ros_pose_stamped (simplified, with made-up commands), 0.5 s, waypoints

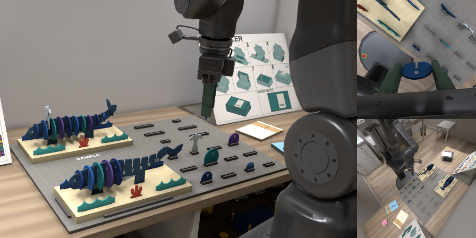R 408 -112 195, 0 -1 -100, 57 -82 0, 50. Base. Camera -161 562 487, 65 -67 -35, -69 -72 9
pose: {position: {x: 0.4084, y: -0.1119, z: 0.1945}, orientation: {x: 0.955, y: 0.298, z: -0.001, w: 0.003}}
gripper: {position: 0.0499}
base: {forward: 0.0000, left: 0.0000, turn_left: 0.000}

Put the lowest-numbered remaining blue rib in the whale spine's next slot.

pose: {position: {x: 0.4598, y: 0.0385, z: 0.1728}, orientation: {x: 0.821, y: 0.571, z: -0.002, w: -0.001}}
gripper: {position: 0.0437}
base: {forward: -0.0001, left: 0.0001, turn_left: 0.000}
